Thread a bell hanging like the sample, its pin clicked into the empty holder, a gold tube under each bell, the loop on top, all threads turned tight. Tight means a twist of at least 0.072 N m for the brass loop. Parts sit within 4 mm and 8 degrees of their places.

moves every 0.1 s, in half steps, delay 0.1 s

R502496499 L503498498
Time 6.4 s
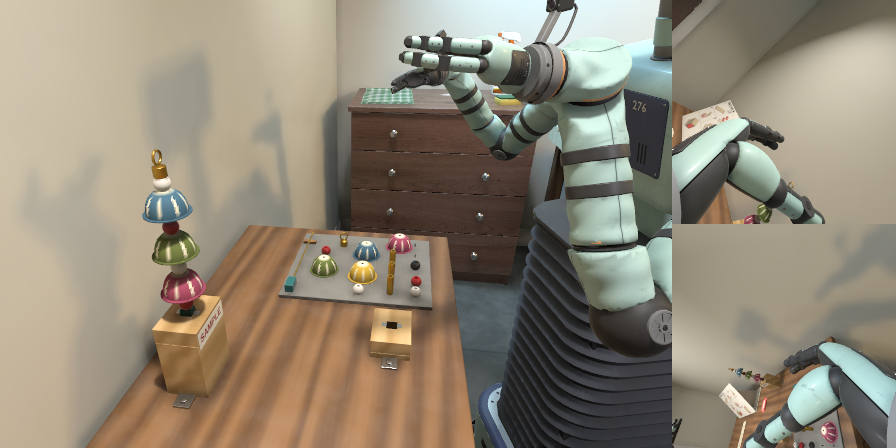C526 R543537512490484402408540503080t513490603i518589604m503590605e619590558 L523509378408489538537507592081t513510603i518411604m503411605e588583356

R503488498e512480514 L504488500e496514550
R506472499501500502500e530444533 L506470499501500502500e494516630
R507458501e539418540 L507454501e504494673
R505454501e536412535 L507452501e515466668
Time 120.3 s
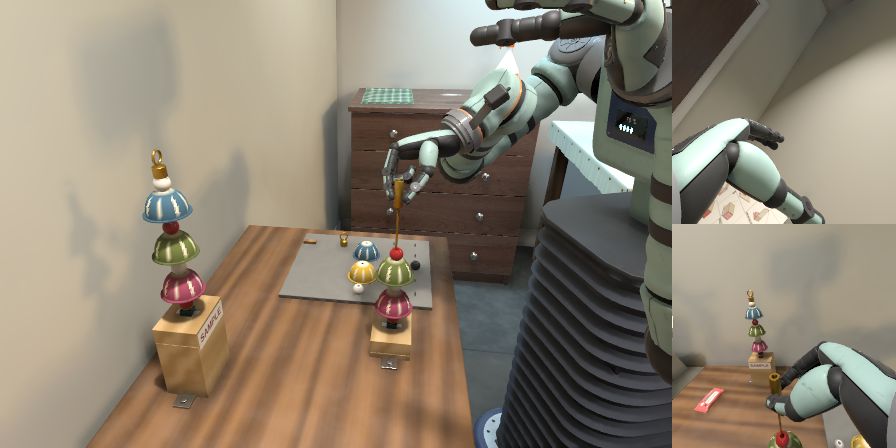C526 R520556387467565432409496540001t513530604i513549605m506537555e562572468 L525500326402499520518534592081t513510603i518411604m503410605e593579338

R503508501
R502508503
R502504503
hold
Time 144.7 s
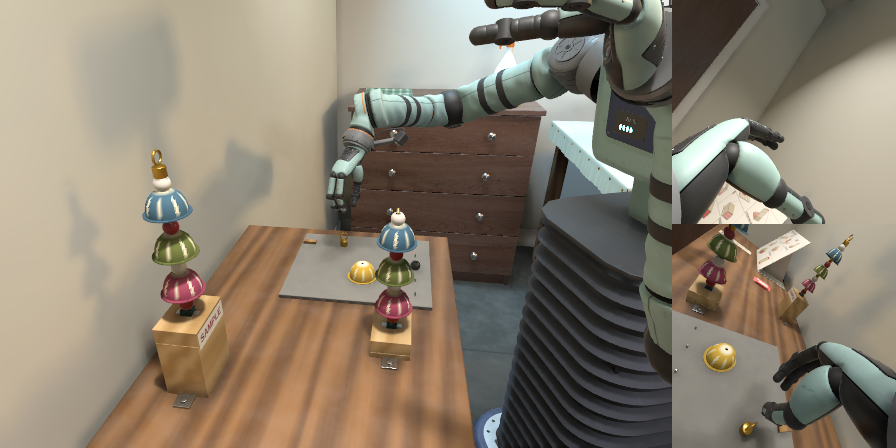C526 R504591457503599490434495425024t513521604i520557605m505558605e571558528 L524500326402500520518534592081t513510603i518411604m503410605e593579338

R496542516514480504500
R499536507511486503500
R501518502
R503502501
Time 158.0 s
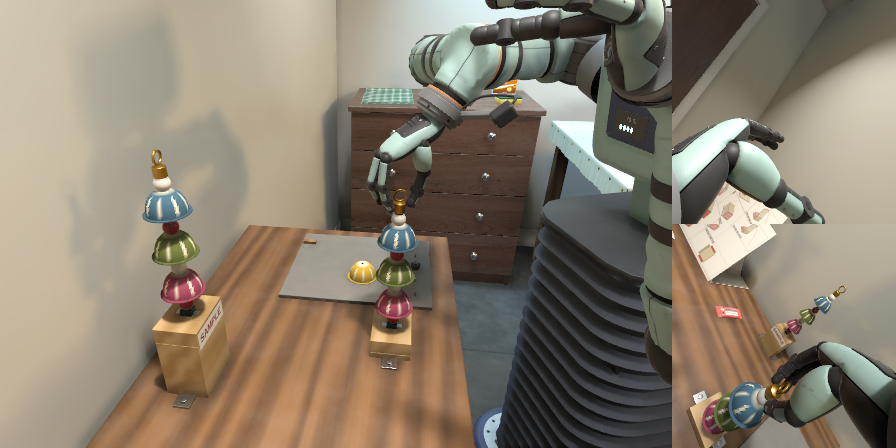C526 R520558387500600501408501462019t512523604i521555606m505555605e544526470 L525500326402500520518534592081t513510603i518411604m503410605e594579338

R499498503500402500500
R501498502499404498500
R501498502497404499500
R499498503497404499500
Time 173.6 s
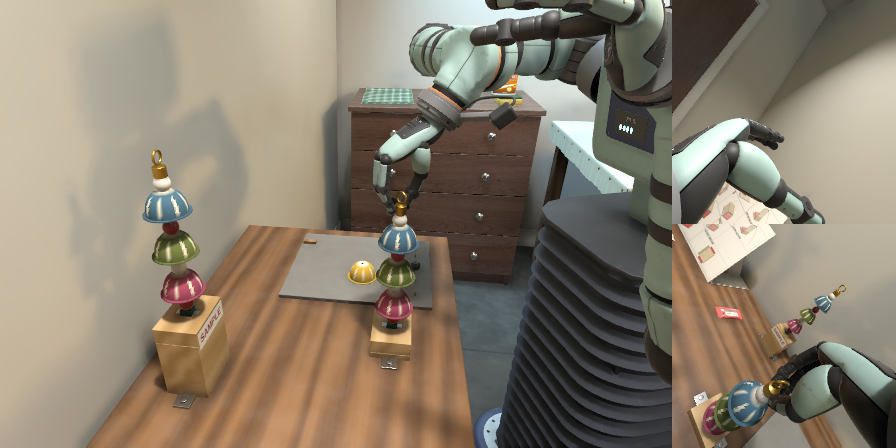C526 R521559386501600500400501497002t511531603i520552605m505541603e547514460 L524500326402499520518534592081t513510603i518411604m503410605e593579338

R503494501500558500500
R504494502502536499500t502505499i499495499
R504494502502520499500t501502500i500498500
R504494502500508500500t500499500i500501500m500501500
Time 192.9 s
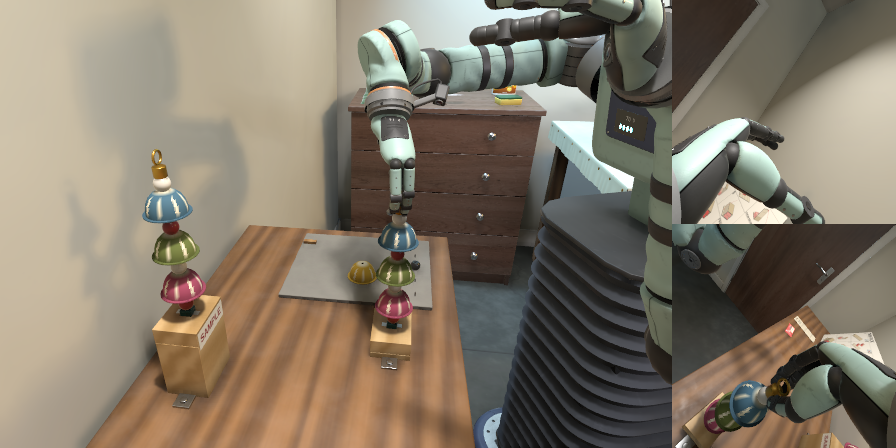C526 R520559387500600501477501403007t512530604i520552605m505547604e544528478 L524500326402499520518534592081t513510603i518411604m503410605e594579338

R505496501498602501500t502509498
R504496500500602500500i499492498
R504494500500602500500
R503496501501604502500
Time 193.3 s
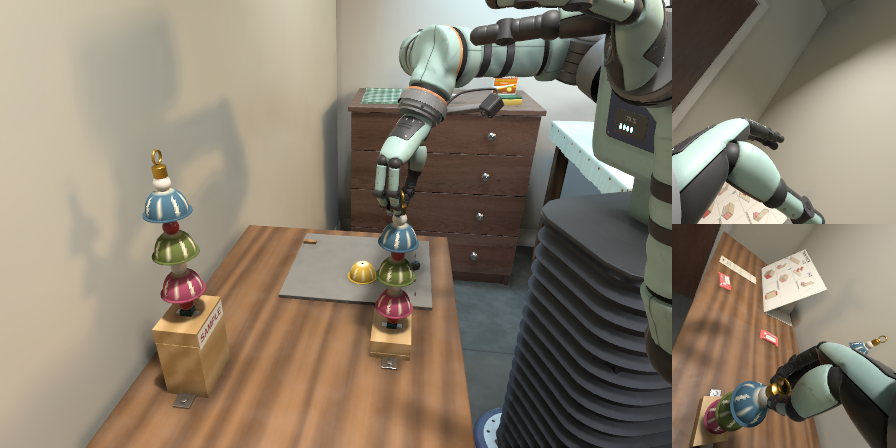C526 R521559387501600500416501446006t511530604i521551606m505547604e544518474 L525500326402499520518534592081t513510603i518411604m503410605e594579338

R502496499501604502500
R502496499501598502500
R503496501503592501500t504509497
R503494501503574501500
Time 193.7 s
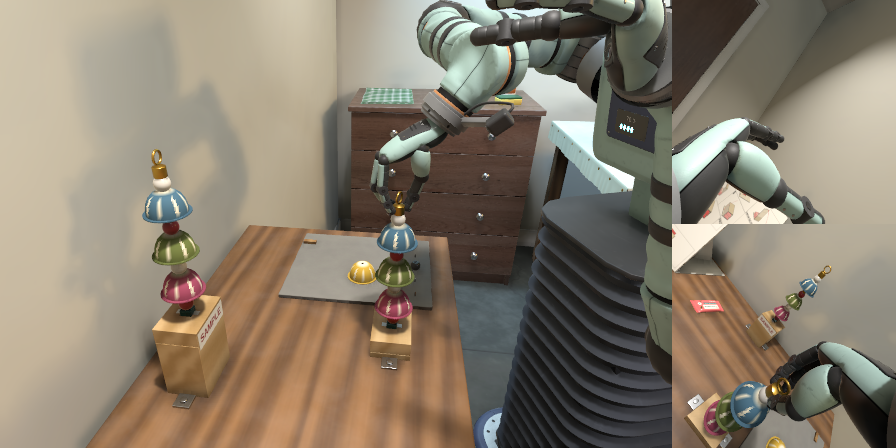C526 R520559386500600499401501517006t511530604i521551606m505547604e549507457 L525500326402499520518534592081t513510603i518411604m503410605e594579338

R504494502503548501500
R504494502500528500500t502505499i499496499m500499500
R502494503500516500500t499500500i500499500m500501500
R502496503500500500500t499499500i500501500
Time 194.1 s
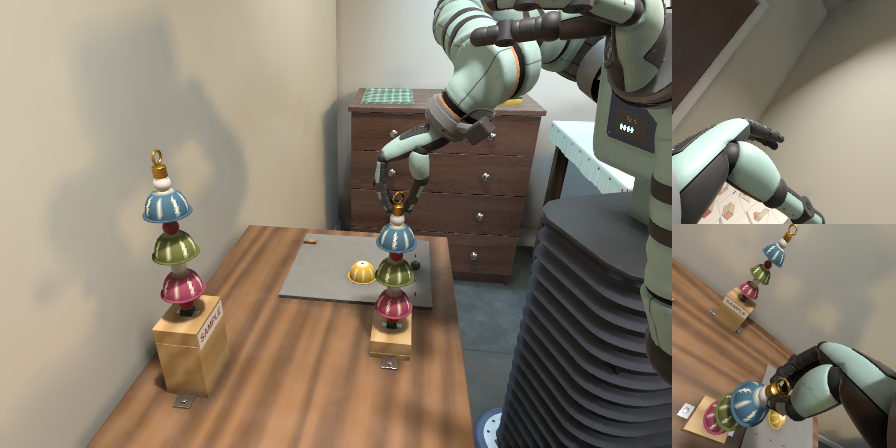C526 R520559386500600500409500542007t512529605i521552606m505548604e552503450 L524500326402500520518534592081t513510603i518411604m503410605e594579338

R504496502500482500500t500499500i500502500m500502500
R504496502500456500500t500498500i500502500m500503500
R502498503500428500500t500497500i500503500m500503500
R501498506500410500500t501495500i499504499m500506500
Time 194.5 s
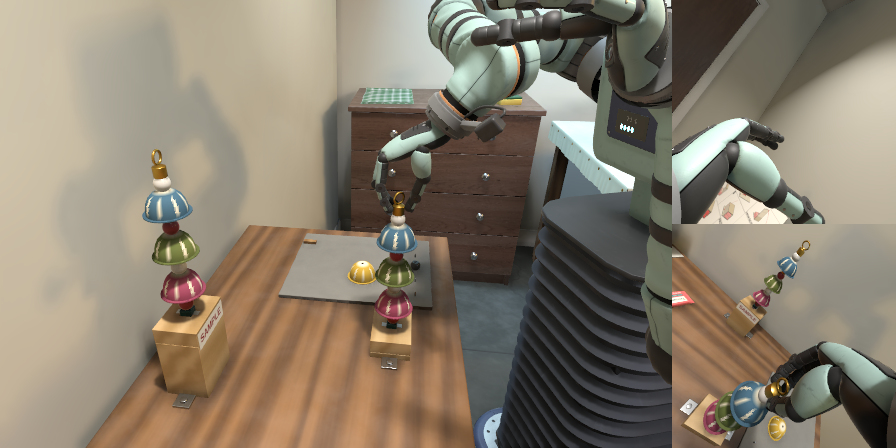C526 R521559386500600500401500511012t511527605i521554606m505550604e548507458 L525500326402499520518534592081t513510603i518411604m503410605e594579338

R501498506499402498500i499502499m500505501
R500498504499398498500t501497500
R500498504498398501500t501498500
R500498504497396499500i500499500
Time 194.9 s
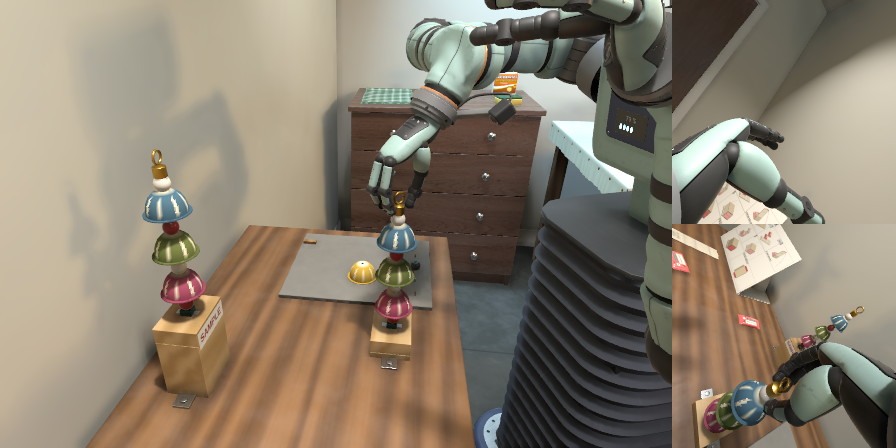C526 R520559387500600501420501440020t512524605i520556605m505555605e544519475 L524500326402500520518534592081t513510603i518411604m503410605e594579338

R499496503499396498500
R499496503497398499500m500501500
R499498503497398499500
R500498500499398498500
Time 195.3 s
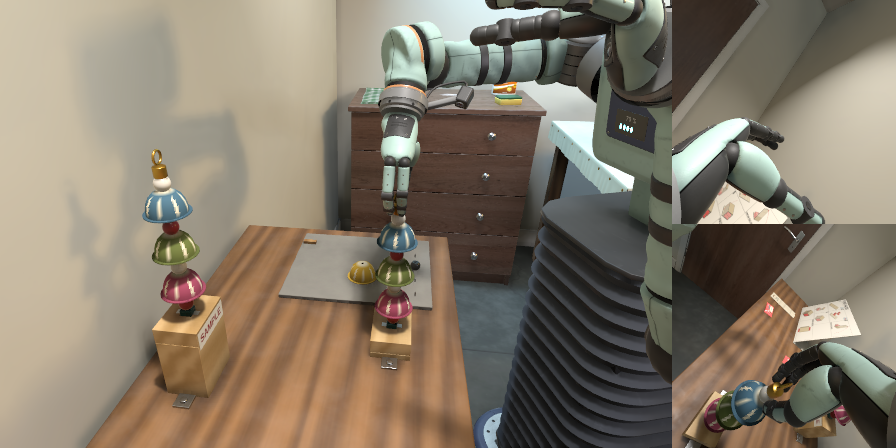C526 R520559387500600501485501401020t513523604i520556605m505556605e544529478 L525500326402500520518534592081t513510603i518411604m503410605e594579338

R502498499499396498500
R502496499497406499500
R502496499498424501500
R503498501501446502500t500505500i500495500m500495500
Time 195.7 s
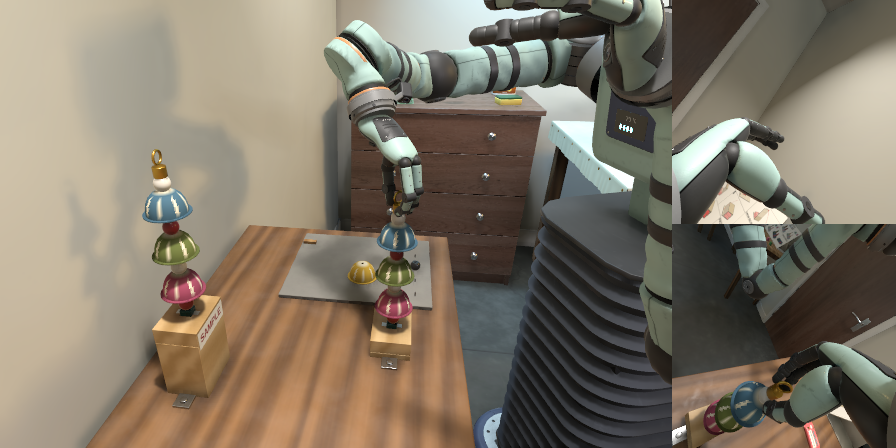C526 R520559387501600500546499411020t513523604i520556605m505556605e545530467 L524500326402500520518534592081t513510603i518411604m503410605e594579338

R504498502501466502500
Rt500505500m500495500
R502496503500506500500t500505500i500495500m500495500
R502496503500528500500t500503500i500499500m500495500
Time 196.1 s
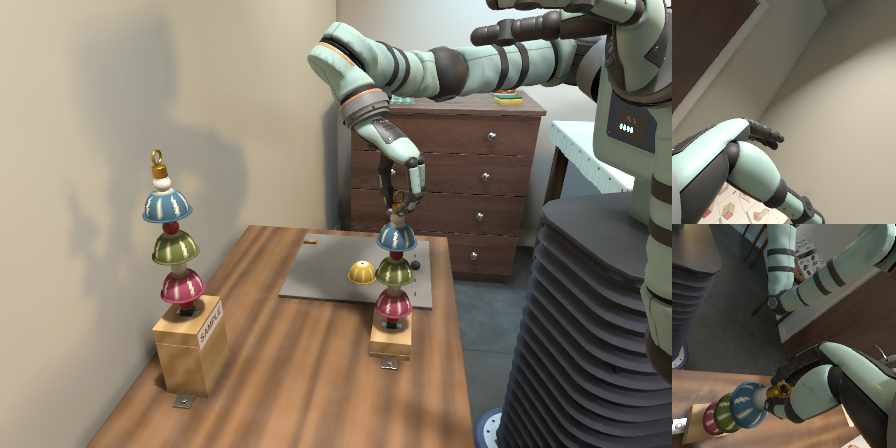C526 R520559386500600500564500423012t513527605i520552605m505551605e547528459 L525500326402499520518534592081t513510603i518411604m503410605e594579338

R503498505503550501500t500499500m500495500
R503498505503570501500t501505498i499498499m500499499
R505498504500590500500t501509497i499496499m500498498
R505496504498600501500t502513496i498494498m500498498
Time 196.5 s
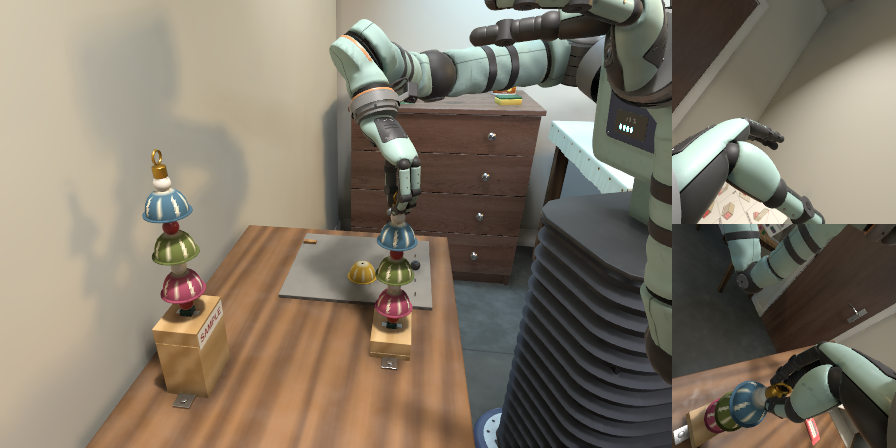C526 R520559387500600502516502401009t512528604i520551605m505549605e544530473 L524500326402499520518534592081t513510603i518411604m503410605e594579338

R505496501498602501500e496478550
R505496501498602501500i499493498m500496498
R504496500498602501500
R504496500498602501500
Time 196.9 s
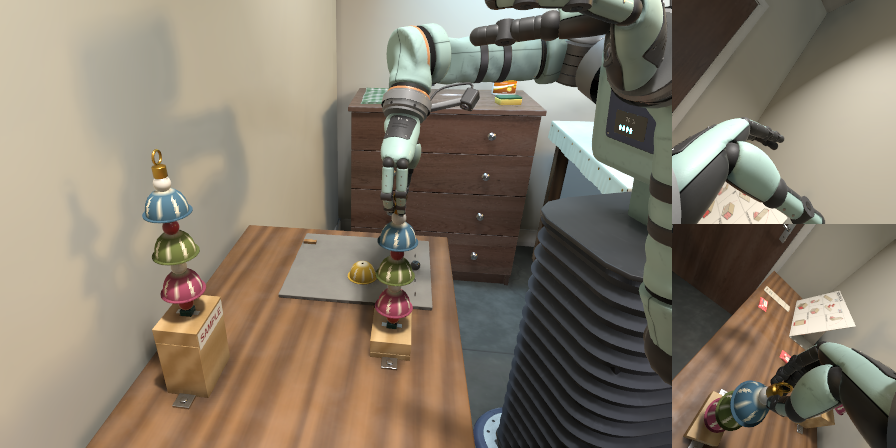C526 R520559387500600501442501418008t512530604i521551606m506549605e543522479 L525500326402499520518534592081t513510603i518411604m503410605e593579338

R504496500500604500500t503510497
R503496498500604500500
R503494498501602502500
R502494499501598502500
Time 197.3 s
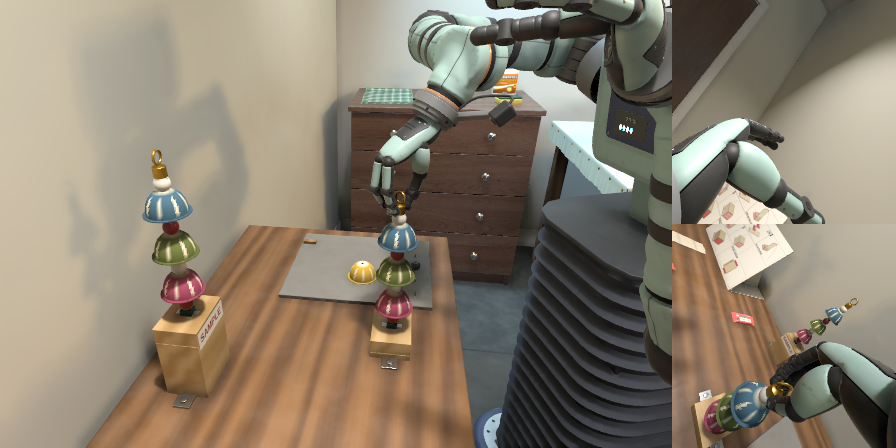C526 R521559386501600499402501482007t512529604i521551606m506548605e546510466 L525500326402499520518534592081t513510603i518411604m503410605e593579338

R503496501503592501500
R503494501503574501500
R503494501501550502500
R504494502500526500500
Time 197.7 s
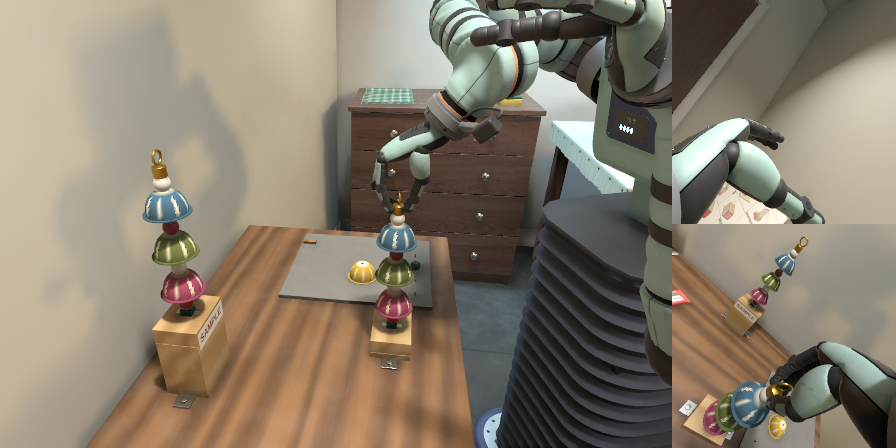C526 R520559386500600500407500536007t512529604i521551606m506548605e552503452 L525500326402499520518534592081t513510603i518411604m503410605e593579338

hold
R504494502500502500500
hold
hold
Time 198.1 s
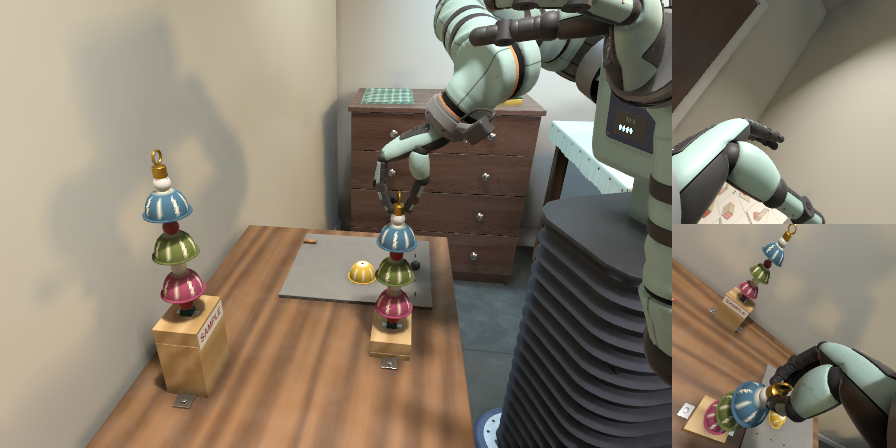C526 R521559386500600500408500540007t512529604i521551606m506549605e552502450 L524500326402499520518534592081t513510603i518411604m503410605e593579338

R502496503500504500500t502505499i499496499m500498500
R502496503t499500500i500499500m500499500
R504494502500492500500t500499500i500501500m500501500
R504496502500474500500t500499500i500502500m500502500
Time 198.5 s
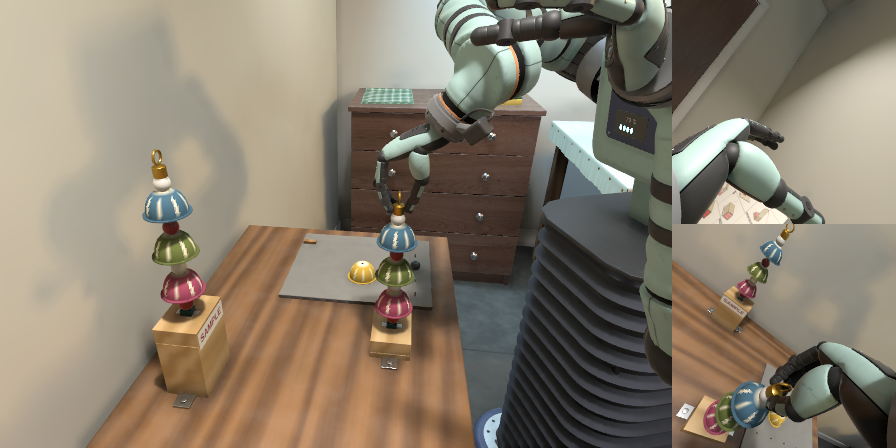C526 R521559386500600500408500539010t511528605i521551606m506549605e552502451 L525500326402499520518534592081t513510603i518411604m503410605e593579338

R502498503500450500500t501498500i500503500m500503500
R502498503500428500500t500497500i500503500m500503500e470544568
R500498504500416500500t500496500i499504500m500505500
R500498504499412498500t500496500
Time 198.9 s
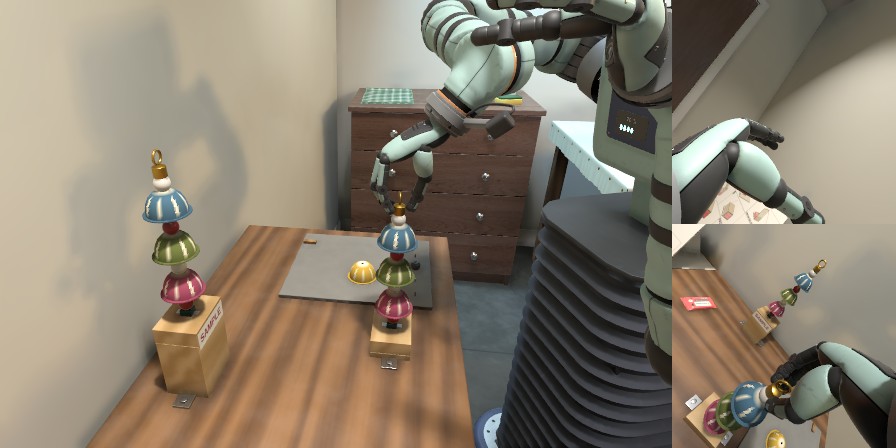C526 R521559386500600501400500491016t512525605i521555606m506553605e546509463 L525500326402499520518534592081t513510603i518411604m503410605e593579338

R502498503499408498500t501498500i499501500
R502498503498408501500t501499500
R499498503497410499500
R499498503497412499500
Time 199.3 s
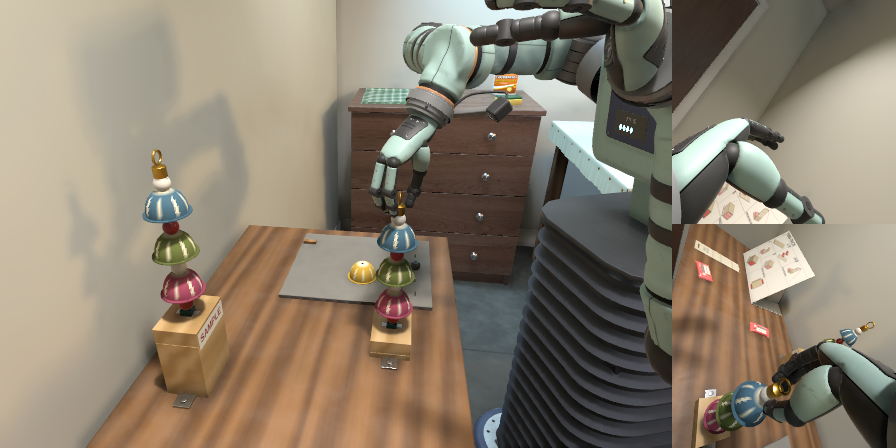C526 R520559386500600501429501430020t513523605i520556606m506556605e544521477 L525500326402500520518534592081t513510603i518411604m503410605e593579338

R499498503497426499500
R501498502497442499500t500503500i500495499m500497500
R502498499500462500500t500505500i500493499m500495500
R503498501500480500500t500505500m500495500
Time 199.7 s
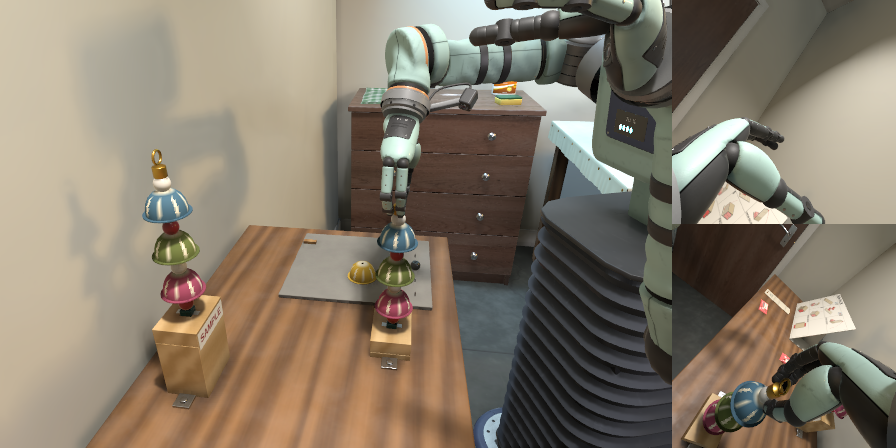C526 R520559386500600500464500407017t513524605i520554606m506554605e544526480 L524500326402500520518534592081t513510603i518411604m503410605e593579338

R503496501500496500500t500505500i500495500m500495500
R503496501500512500500t500500499i499500500m500495500
R504496502500534500500m500494500
R504496502500554500500t501505499i499498499m500498499
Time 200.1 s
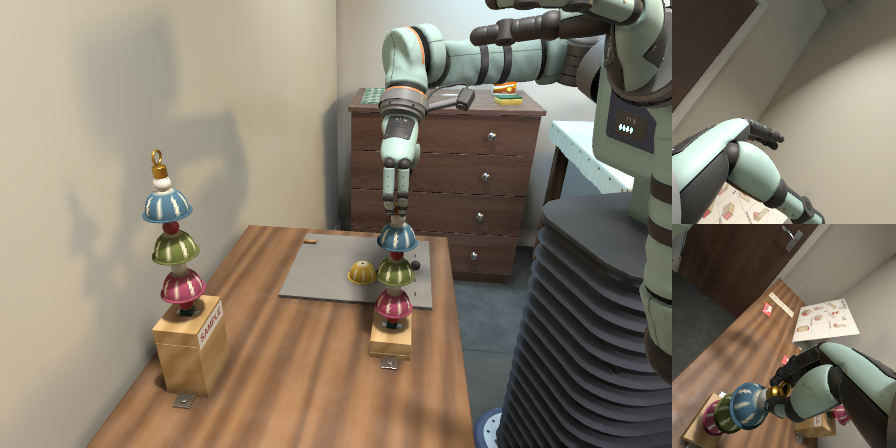C526 R520559386500600500458500409011t512526604i520550605m506549606e544525479 L524500326402499520518534592081t513510603i518411604m503410605e593579338

R504496502500568500500t501510498i499495499m499499498
R504496502500572500500t502514496i499493498m499498497
R503496501500554500500t502512496
R503496501500532500500i499493498m500496499
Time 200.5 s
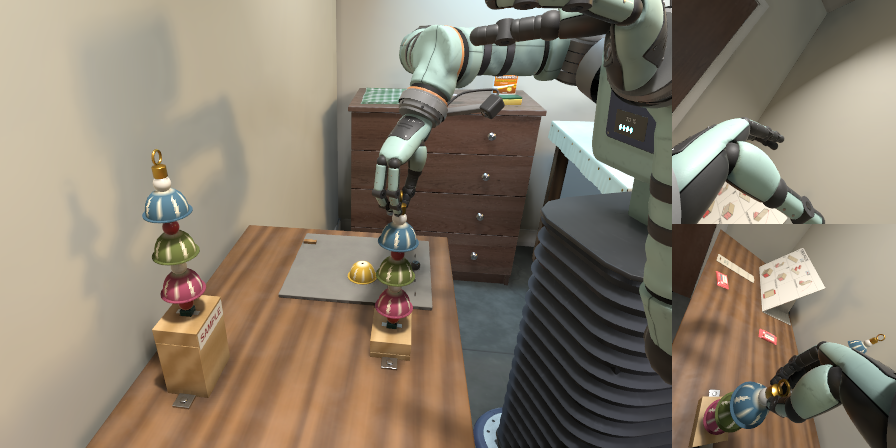C526 R520559386500600500421500439007t511530604i520551606m505548604e544518476 L525500326402499520518534592081t513510603i518411604m503410605e593579338

R501496502500516500500t503508498m500498500
Rt503506499i499493498m500499500
R504496502
hold
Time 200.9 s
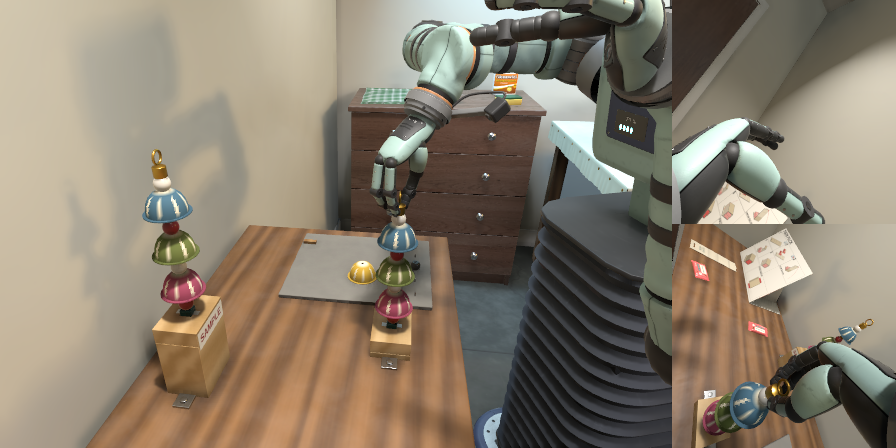C526 R520559386500600500417500444007t511529604i521550606m505547605e544517475 L524500326402499520518534592081t513510603i518411604m503410605e593579338

Rt503507498
Rt502505499i499495499
R501496502500502500500t501502500i500498500
Rt500499500i500501500m500501500
R504494502500490500500t500499500m500502500
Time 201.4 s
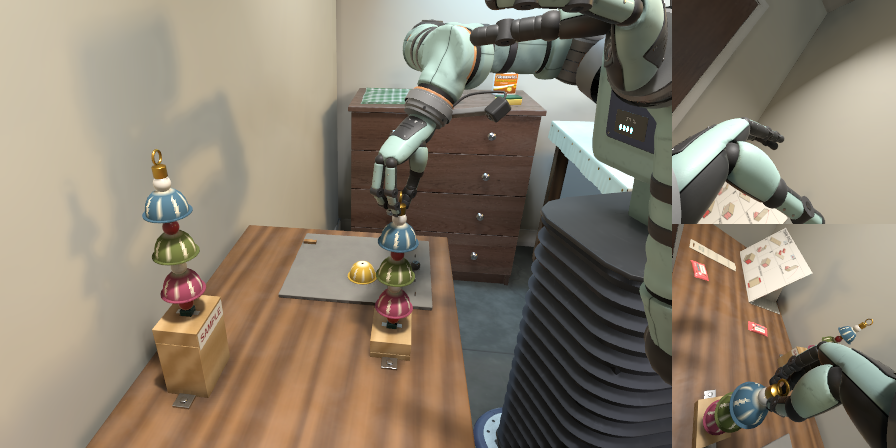C526 R520559386501600500417501445008t511528605i521550606m505547604e544517474 L525500326402499520518534592081t513510603i518411604m503410605e593579338

R504492502500472500500t500498499i500502499m500503500
R501492502500448500500t500498500i500502500m500503500
R499494503498428501500t501495499i500506499m500506500
R499494503498416501500t501493500i499508499m500508500
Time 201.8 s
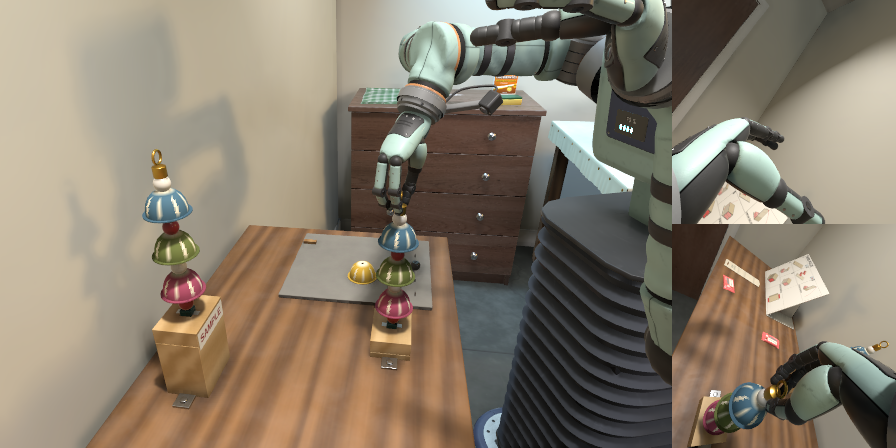C526 R520558386500600501442501419014t511526604i521554606m505551605e543522479 L525500326402499520518534592081t513510603i518411604m503410605e593579338

R498494501500412500500i499506500m500508501
R500494500500410500500t501496500
R500494500498408501500
R502494499498408501500
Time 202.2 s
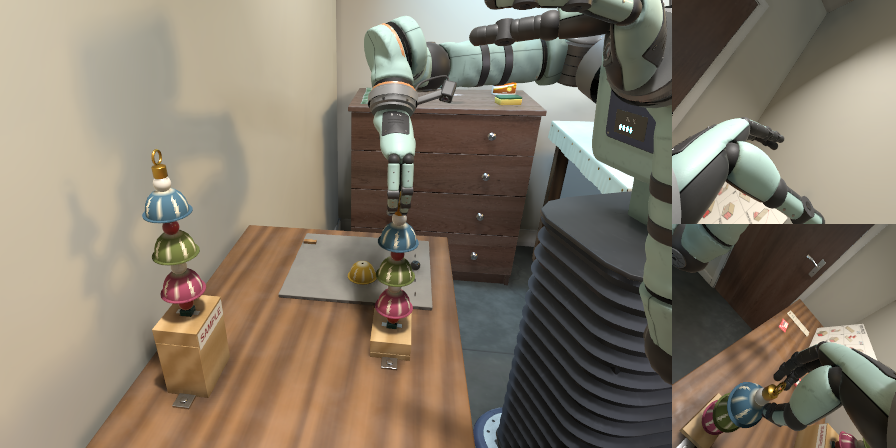C526 R520557386500600501497501400027t512520604i520560606m505559605e544527477 L524500326402500520518534592081t513510603i518411604m503410605e593579338

R502494499500412500500i500499500
R503492498500426500500
R504492500500442500500
R504490500501462502500
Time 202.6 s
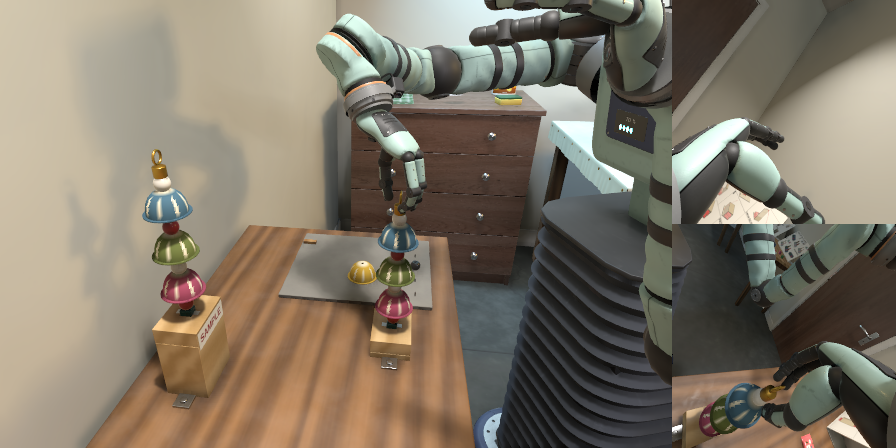C526 R520556385501600499559499419027t512520604i520559606m505559605e546526460 L524500326402500520518534592081t513510603i518411604m503410605e593579338

R503488501501478502500
hold
R504494502
hold
